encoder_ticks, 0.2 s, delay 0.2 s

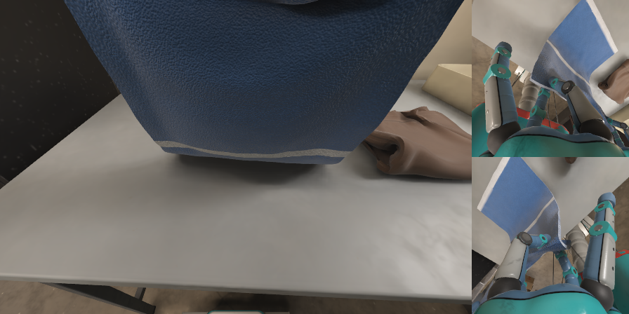R joints 146 46 -121 133 -60 46 95, 309 -120 1055, 14 -2 -99, -98 13 -15, 1, tips 0 -7 120, 85 0 118, 0 7 119, -76 0 121. L joints 150 45 -123 124 -47 49 66, 337 101 1094, 14 -1 -99, 98 -14 14, 0, tips 0 5 125, 75 0 122, 0 -7 128, -85 0 117. Torso joints 448. Base. Head 0 43. Camera 160 0 1046, 73 0 -68, 0 -100 0
3712,2574,668,3562,1368,2571,3129,1,0,-7,120,85,0,118,0,7,119,-76,0,121,3754,2565,651,3454,1510,2607,2796,0,0,5,125,75,0,122,0,-7,128,-85,0,117,448,0,0,2048,2048,2537

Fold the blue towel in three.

3711,2574,668,3561,1369,2571,3128,0,0,10,106,85,0,118,0,-18,99,-76,0,121,3753,2564,651,3453,1510,2607,2795,0,0,-25,102,75,0,122,0,39,89,-85,0,118,448,0,0,2048,2048,2537
